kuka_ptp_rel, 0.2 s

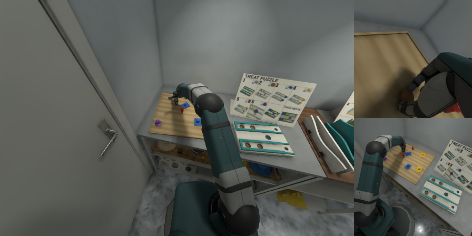R joints -22 54 67 21 0, 734 289 21, 0 0 -100, 93 37 0, 12, tips 15 27 124, 15 65 126, 6 43 74. Torso joints 530. Base. Camera 17 184 678, 64 9 -76, 14 -99 0

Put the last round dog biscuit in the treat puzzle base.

GRIP(0.0)
SET_thumb({thumb_x 0.1, thumb_y 3.1, thumb_z -1.3})
SET_index({index_x 0.4, index_y -2.8, index_z -1.6})
SET_middle({middle_x 0.4, middle_y -0.2, middle_z -1.6})
